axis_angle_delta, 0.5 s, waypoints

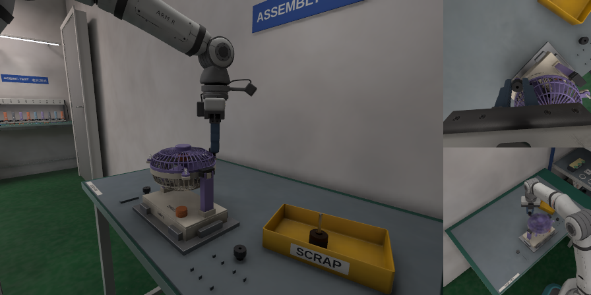R 556 -282 169, -1 0 -100, -85 -53 1, 20. Base. Camera 98 -593 275, 83 53 -19, 54 -84 1

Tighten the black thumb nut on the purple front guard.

position: 0.2 0.4 -0.1; rotation: 0.00 0.00 1.00 55.0; gripper: 3.5
base: 0.0 0.0 0.0
